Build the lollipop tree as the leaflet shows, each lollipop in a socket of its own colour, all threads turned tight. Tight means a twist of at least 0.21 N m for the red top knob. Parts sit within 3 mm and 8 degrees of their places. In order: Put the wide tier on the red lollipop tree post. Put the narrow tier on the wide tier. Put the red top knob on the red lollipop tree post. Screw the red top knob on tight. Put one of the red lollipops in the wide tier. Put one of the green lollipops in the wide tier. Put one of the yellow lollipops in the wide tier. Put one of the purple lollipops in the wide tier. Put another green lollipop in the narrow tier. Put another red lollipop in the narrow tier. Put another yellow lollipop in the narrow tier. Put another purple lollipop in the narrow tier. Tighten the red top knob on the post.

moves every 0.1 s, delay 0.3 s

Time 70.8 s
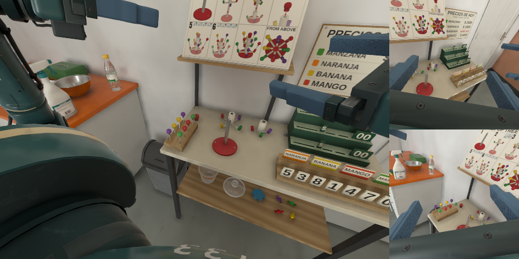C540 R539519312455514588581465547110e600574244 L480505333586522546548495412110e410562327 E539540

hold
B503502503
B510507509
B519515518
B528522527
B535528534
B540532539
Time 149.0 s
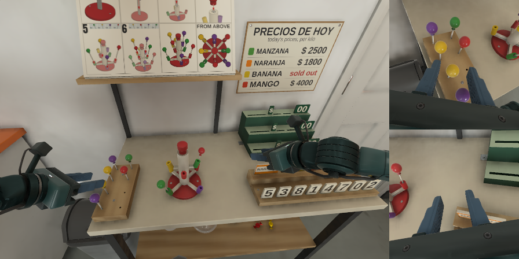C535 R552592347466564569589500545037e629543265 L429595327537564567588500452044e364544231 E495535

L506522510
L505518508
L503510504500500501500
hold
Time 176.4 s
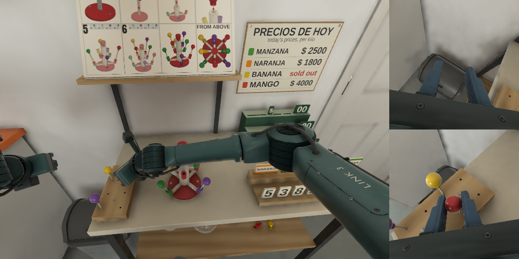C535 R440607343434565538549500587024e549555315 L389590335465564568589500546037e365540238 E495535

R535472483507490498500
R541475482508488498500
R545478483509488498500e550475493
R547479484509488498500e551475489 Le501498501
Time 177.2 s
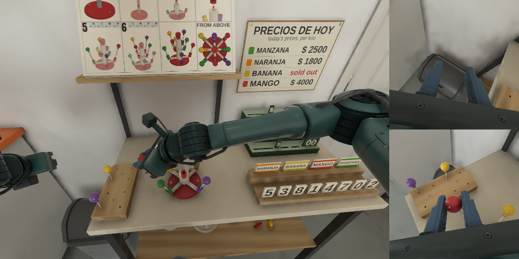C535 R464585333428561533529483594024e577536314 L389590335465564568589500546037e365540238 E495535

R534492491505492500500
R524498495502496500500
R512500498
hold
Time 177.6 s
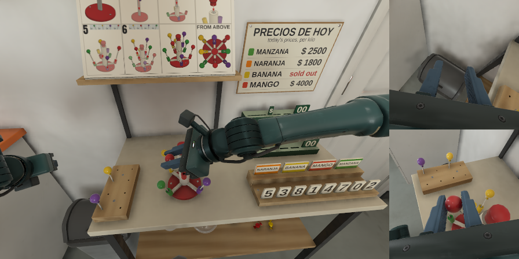C535 R485578327423557527512470595024e601527301 L388590335465564568589500545037e365540238 E495535

R500500500
hold
hold
R500502500499500499500
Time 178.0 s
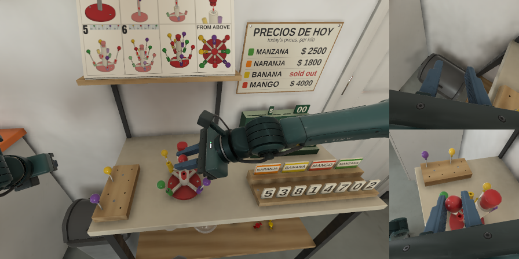C535 R490577326422557526510470595024e604526299 L389590335465564568589500546037e365540238 E495535

R500504500498500499500
R500505500497500499500
R500505500497500499500
R500505501498500499500
R500505502498501500500
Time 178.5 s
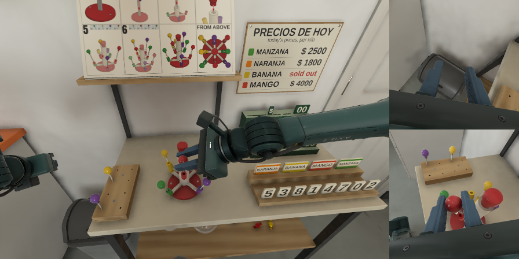C535 R490578326423558525509471595024e603526299 L389590335465564568589500546037e365540238 E495535

R500505502e498500501
R500505502500500500500
R500505501501500500500
R500506502502500500500
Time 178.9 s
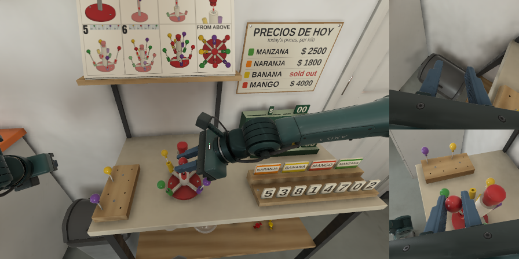C535 R490581326423560524510475596024e602525300 L389590335465564568589500546037e365540238 E495535

R500506502
R500505502501500500500
R500505501502500500500
R500506501
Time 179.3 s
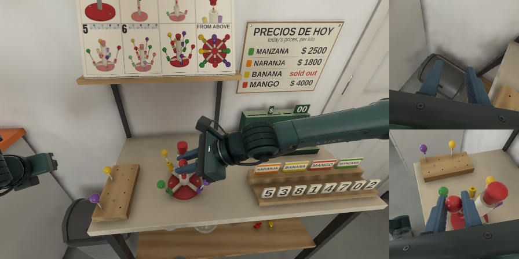C535 R490583327423559524509473596024e602526300 L389590335465564568589500546037e365540238 E495535

R501506502501500500500
R500504502501500500500
R500502501
hold
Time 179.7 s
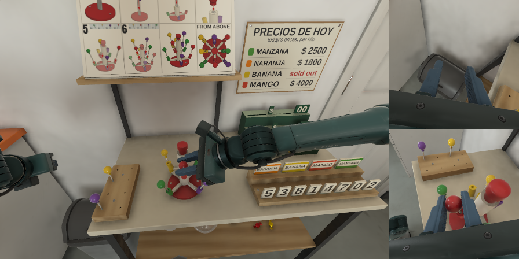C535 R490585327423559525509471595024e602530301 L389590335465564568589500546037e365540238 E495535

hold
R500502501500500500513
hold
hold
hold
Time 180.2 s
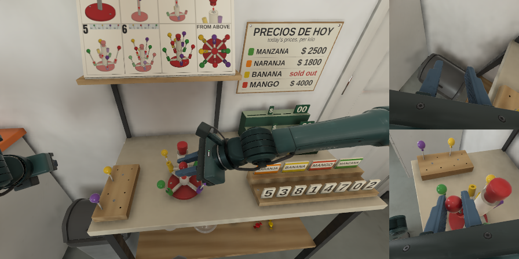C535 R490586327423559526509471595024e602531301 L389590335465564568589500546037e365540238 E495535

R497496500499502500500
R490490501498506500500
R478486503497510500506
R463486505495514500500e464504523
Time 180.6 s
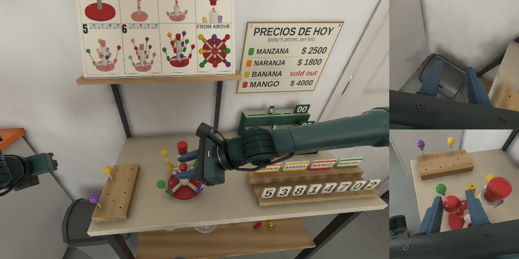C535 R490586328423559526509471595037e602531301 L389590335465564568589500546037e365540238 E495535

R453489508493517501500e448504527
R448496508493518501500 Le500499500
R448503508493518502500
R448510508493518503500
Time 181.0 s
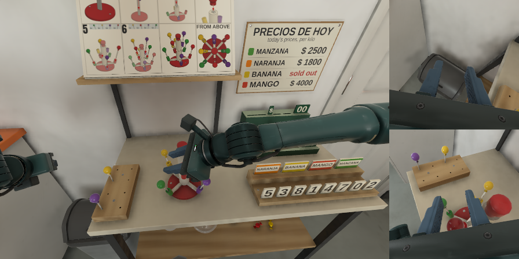C535 R480581329427560533523475594037e593533307 L388590335465564568589500546037e365540238 E495535

R449516508493518503500
R449519509494518503500
R452522511495518503500e438521496
R456524513495517504500e443520491
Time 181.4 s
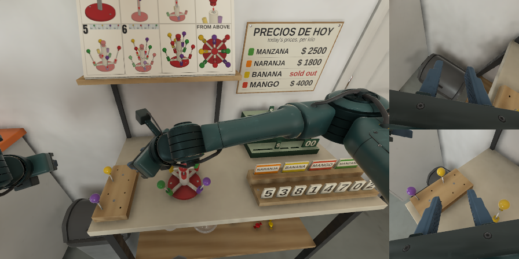C535 R458582333436563545547486587043e567538316 L389590335465564568589500546037e365540238 E495535

R465524513495515504500e454518489
R477523511496511503500
R488517508498507501500
R496509504
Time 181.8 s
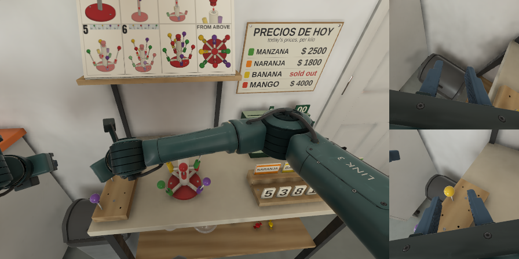C535 R437591338447564555569495572043e541548315 L389590335465564568589500546037e365540238 E495535

R500503501500501500500
hold
hold
R497509504501500500497
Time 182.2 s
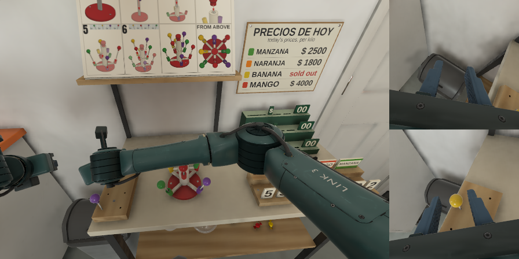C535 R430598341452565559577500564043e531553312 L389590335465564568589500546037e365540238 E495535

R494518507
R493519507500500501500
R495515506
R497509504
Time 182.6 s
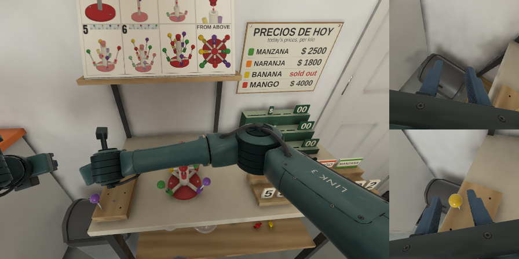C535 R430599342452564559577499563040e531553312 L389590335465564568589500546037e365540238 E495535

hold
hold
R500499499500500500480
hold
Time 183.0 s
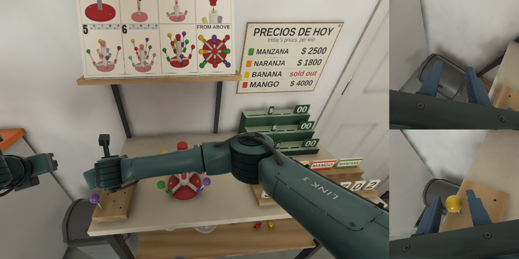C535 R428606344451564559577500563040e528557310 L389590335465564568589500546037e365540238 E495535

hold
hold
R500498500
R500488500
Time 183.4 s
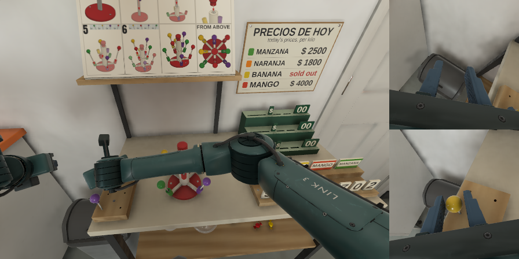C535 R428606344451564559577500563025e528557310 L389590335465564568589500546037e365540238 E495535

R503477500500500500495
R517472500502504497500
R532472500503508494500
R544475500503512492500e519476509
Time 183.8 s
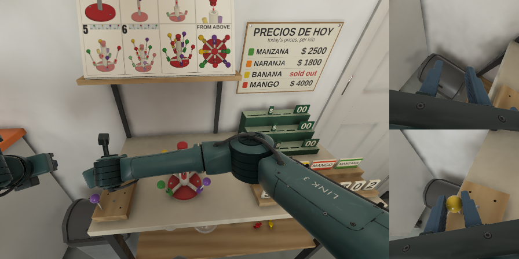C535 R428602344451564559577500563024e529555311 L389590335465564568589500546037e365540238 E495535

R552478500504514490500
R554478501504515489500
R553476502503515489500
R551477502502515490500
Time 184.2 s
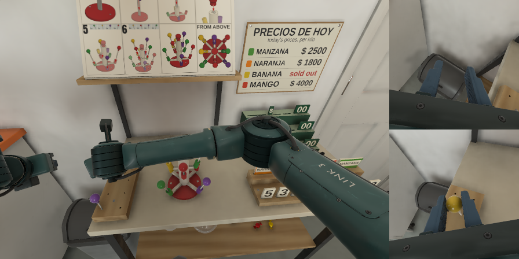C535 R442590344465565568584491553024e537545314 L389590335465564568589500546037e365540238 E495535

R547479502501514490500
R537486501501510492500
R525493501501507495500
R513497501
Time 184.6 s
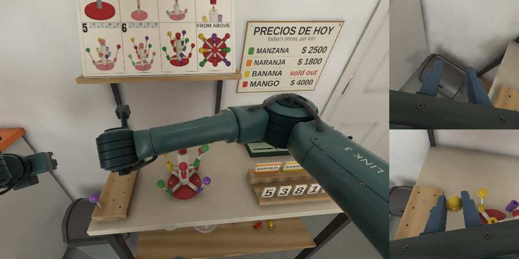C535 R464580344490565575591476533024e544537316 L389589335465564568589500546037e365540238 E495535

hold
R501500500
hold
R500501500
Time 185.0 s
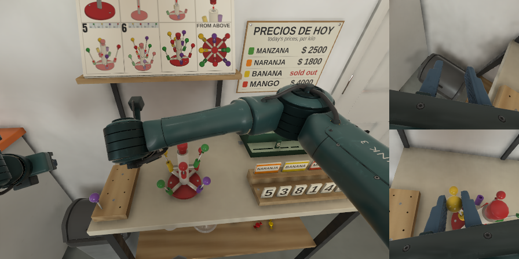C535 R473577344500565576592470525024e547535316 L389589335465564568589500546037e365540238 E495535

R500503500
R500505500500500499500
R500506500
R500506500
R501506500
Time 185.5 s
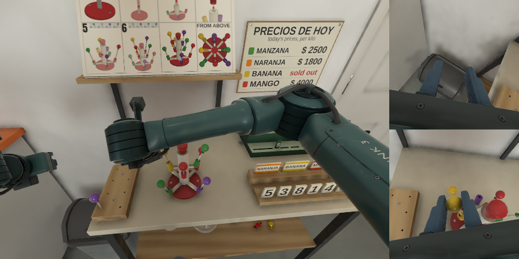C535 R474578344501565576592470525024e547535316 L389589335465564568589500546037e365540238 E495535

R501505500500500499500
R502505500
R501506500500500499500
R502506500500500499500
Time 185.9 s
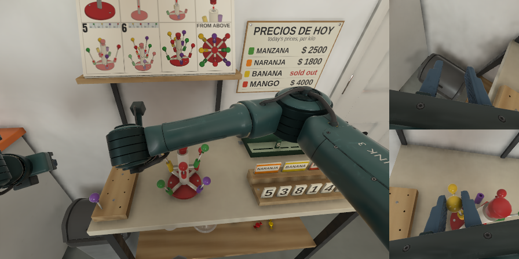C535 R474580344501565576592469525024e547536316 L389589335465564568589500546037e365540238 E495535

R501506500500500498500
R501506500
R501506500500500499500
R501504500500500499500
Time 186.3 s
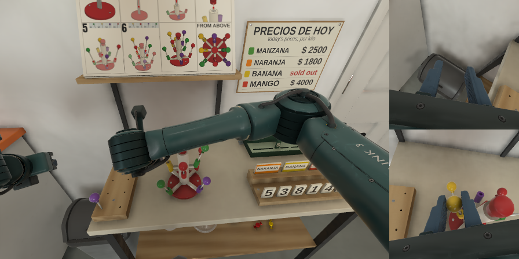C535 R475582344502565576591467525024e547537316 L389589335465564568589500546037e365540238 E495535

hold
hold
R500500500500500500500
hold
hold
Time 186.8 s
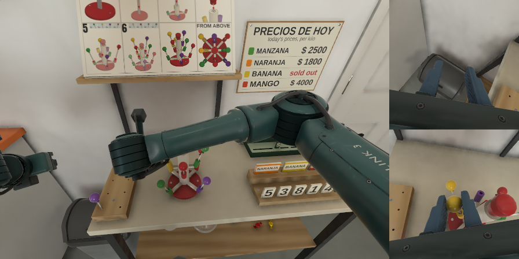C535 R475584344503564577591466525024e546538316 L389589335465564568589500546037e365540238 E495535

hold
R500500500500500500513
hold
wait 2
R500499500
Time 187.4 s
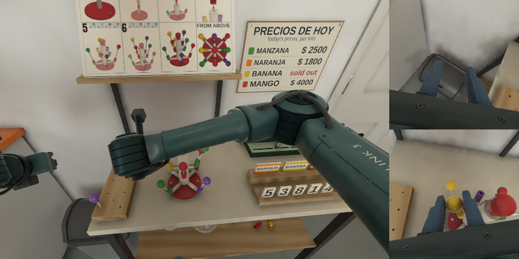C535 R475584344503564577591466525033e546538316 L389589335465564568589500546037e365540238 E495535

R501493494
R500484485500500500506e499485499
R491479475500496502500e495483498
R479479468500492505500e489488497
R467486467499488507500
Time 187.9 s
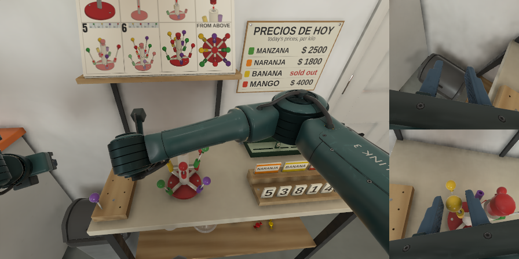C535 R475583343503564577591466525037e546537316 L389589335465564568589500546037e365540238 E495535

R458493469499486509500
R452503471499485510500
R451511473499485510500
R453520476498485510500
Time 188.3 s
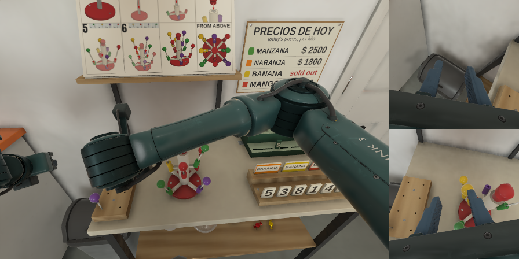C535 R467575331491564576589472535043e542532315 L389589335465564568589500546037e365540238 E495535

R457528479497485510500
R465535485497486509500
R473539492497486508500
R482534498497489507500
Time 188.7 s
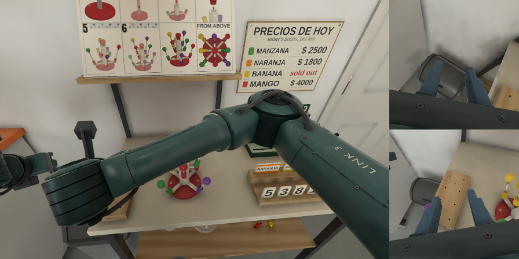C535 R444580318462562568581487557043e531540313 L389590335465564568589500546037e365540238 E495535

R490525502498492505500
R495514503499496503500
hold
hold
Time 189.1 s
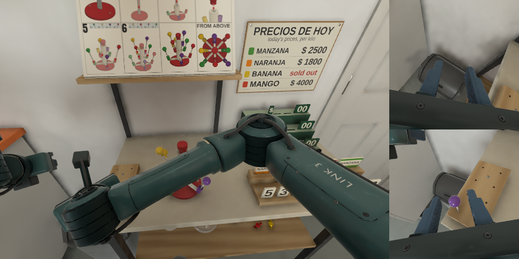C535 R433594315445560558572497570043e532549312 L389590335465564568589500546037e365540238 E495535

hold
R497510504500499500497e498502499
R493519508e494507497
R491521508
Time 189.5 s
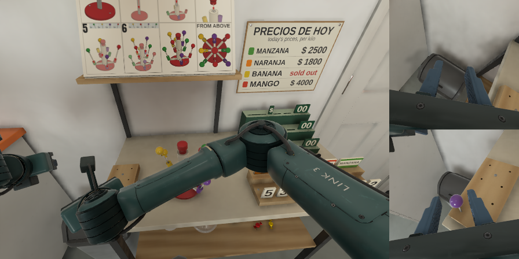C535 R432597316442559556569500572043e533552312 L389590335465564568589500546037e365540238 E495535

R493517506
R496509503
hold
hold
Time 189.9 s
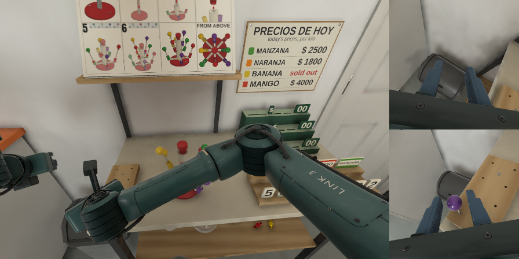C535 R430603318441559555568500573040e531554311 L389590335465564568589500546037e365540238 E495535

R501500500500500500480
hold
R500500500
hold
hold
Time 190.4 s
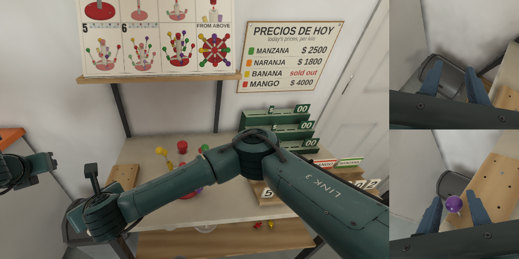C535 R429606319441559555568500573035e531556311 L389589335465564568589500546037e365540238 E495535

hold
R500498500500500500496
R500488500
R501477502499501500500
R510474511499506498500
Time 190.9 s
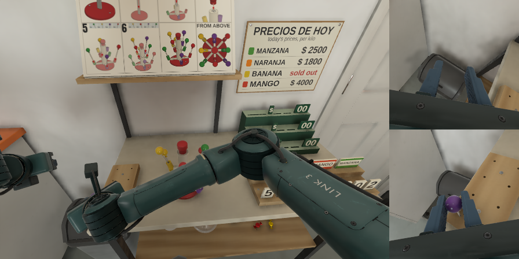C535 R429606319441559555568500573024e531556311 L389589335465564568589500546037e365540238 E495535

R520477522498511497500e508482505
R528479531497514496500e513481506
R533481536496516496500e516483506
R537483537496518496500
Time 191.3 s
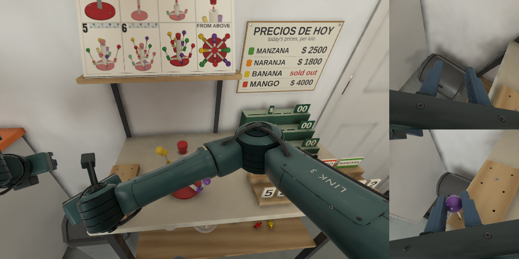C535 R432597322446561558573499569024e533549313 L389589335465564568589500546037e365540238 E495535

R538484537496518495500
R539485536495517496500
R541486534495517496500
R543486532495518497500
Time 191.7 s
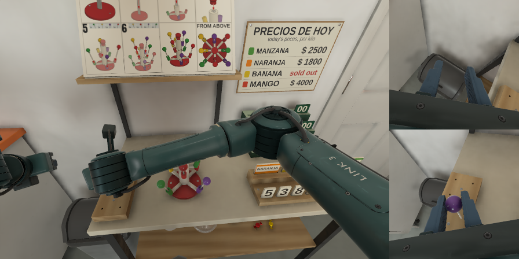C535 R445590335462566565585499552024e539544315 L389590335465564568589500546037e365540238 E495535

R543487530495518497500
R545488527495517497500
R545489524495517497500
R544491521495517498500
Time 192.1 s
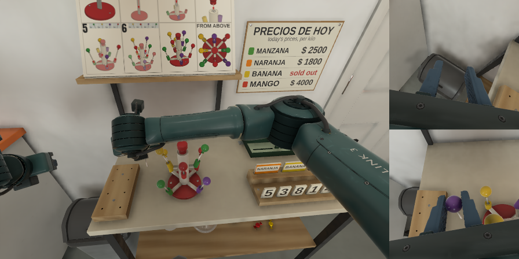C535 R465583352485573566597497525024e549539316 L389590335465564568589500546037e365540238 E495535

R540493517495516499500
R530497511496512499500
R518500506497508499500
R508501502499504499500
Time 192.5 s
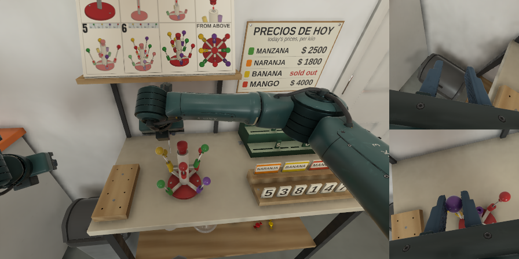C535 R482579360502578563600495503024e555537317 L389590335465564568589500546037e365540238 E495535

R502500500500502500500
R500500500
hold
hold
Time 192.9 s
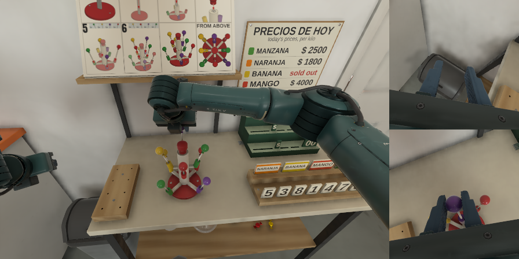C535 R491578364511580558599493490024e558537317 L389590335465564568589500546037e365540238 E495535

R499502499501500500500e499498500
R499504499502500500500e500499500
R499504498503500500500e500500500
R500505498
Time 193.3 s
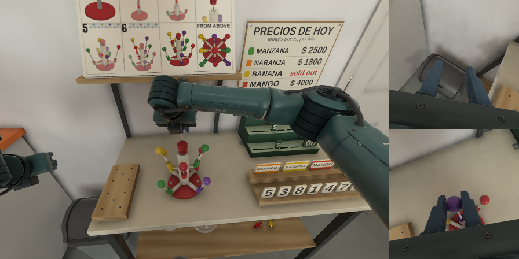C535 R491578363511580559599494489024e558537317 L389590335465564568589500546037e365540238 E495535

R501505498
R501506498
R500506499499500500500
R500506499
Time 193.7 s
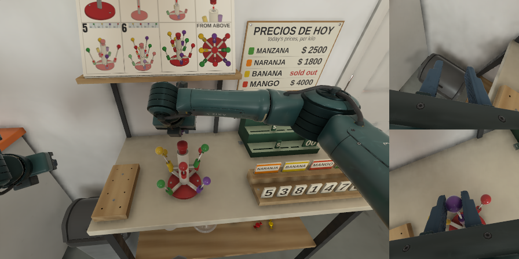C535 R491580363511579561599494489024e559537317 L389589335465564568589500546037e365540238 E495535

R500506498499500500500
R500506498499500500500
R500506499498500500500
R500506499
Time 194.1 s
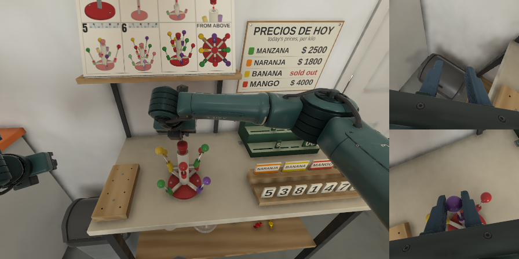C535 R491582362511579560599494489024e559538317 L389589335465564568589500546037e365540238 E495535

R500506499498500500500
R500505499
hold
hold
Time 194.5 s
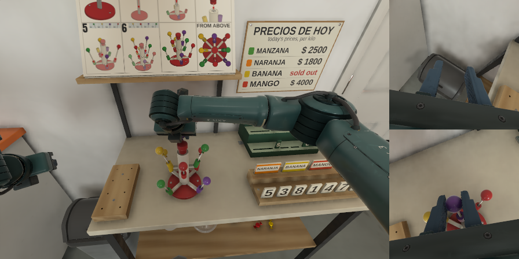C535 R491585362511580558599494489024e559539317 L389589335465564568589500546037e365540238 E495535

R500500500
hold
hold
hold
R500500500500500500514
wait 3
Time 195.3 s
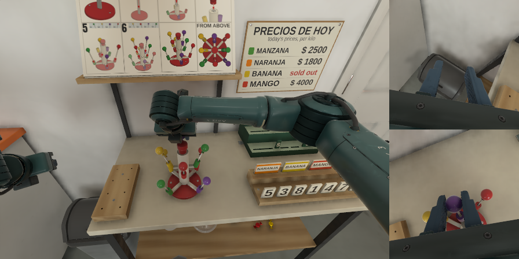C535 R491585362511581558599494490024e558540317 L389589335465564568589500546037e365540238 E495535

R500498499499501500500
R499493495496502501500
R497485489493504501513
R496478482489506502500
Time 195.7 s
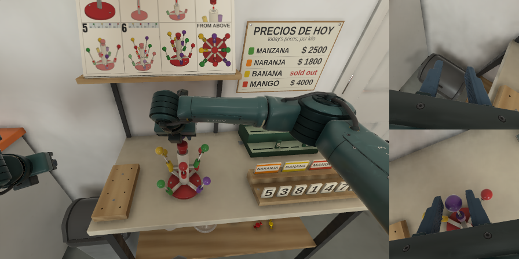C535 R491585362511581558599494490038e558540317 L389589335465564568589500546037e365540238 E495535

R496472477487508503500
R498469475486509504500e494477498
R499469474485509505500e498468496
R501470475485509505500e502466494
